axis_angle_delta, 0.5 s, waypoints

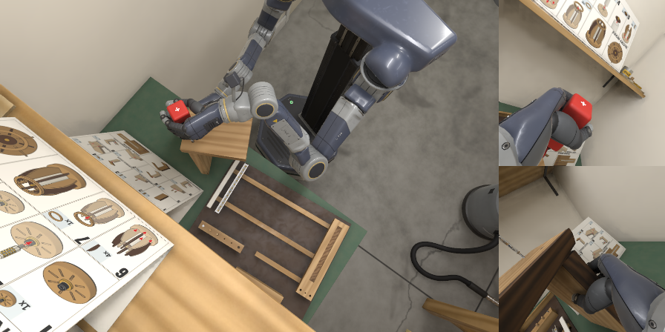R 552 -25 1067, 61 72 -32, 77 -64 1, 22, tips 15 25 125, 21 62 125, 4 62 126, -13 62 123, -29 59 109. L 616 -1 1366, 49 -84 -25, -87 -49 -6, 8, tips 21 -29 122, 21 -58 122, 4 -47 122, -12 -52 121, -27 -69 109. Base. Camera 632 376 2103, -14 -20 -97, -82 57 0

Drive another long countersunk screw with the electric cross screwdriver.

right position: 0.1 -0.1 -0.1; rotation: 0.66 0.75 0.04 0.6; gripper: 0.7; thumb: 0.4 3.9 -1.7; index: -0.1 -1.6 -0.6; middle: 0.1 -0.8 -0.3; ring: 0.1 -0.4 -0.1; little: 0.0 -0.4 -0.1
left position: 0.3 -0.2 -1.4; rotation: -0.45 0.86 -0.23 1.0; gripper: 0.0; thumb: -0.3 -2.3 -0.8; index: -0.1 1.0 -0.3; middle: 0.0 0.1 -0.1; ring: 0.1 0.3 -0.1; little: 0.0 0.1 0.0
base: 0.0 0.0 0.0
